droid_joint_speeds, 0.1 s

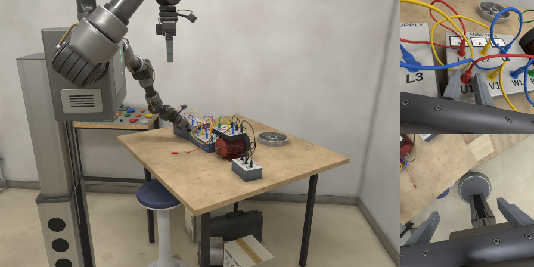R joints 139 -4 -87 109 -69 45 -147, 313 56 582, 0 0 -100, 0 -100 0, 110. L joints 40 67 -120 60 41 -7 -70, 459 695 79, 82 11 -57, 14 -99 0, 26. Torso joints 906. Base. Camera 303 -1135 709, 9 94 -34, 99 -10 0

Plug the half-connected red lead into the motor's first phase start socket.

[0.00, -0.04, -0.03, -0.07, 0.00, 0.01, -0.04, 0.00, 0.00, 0.04, 0.00, 0.03, 0.01, 0.02, 0.00, 0.77, 0.001, 0.000, 0.000, 0.00]
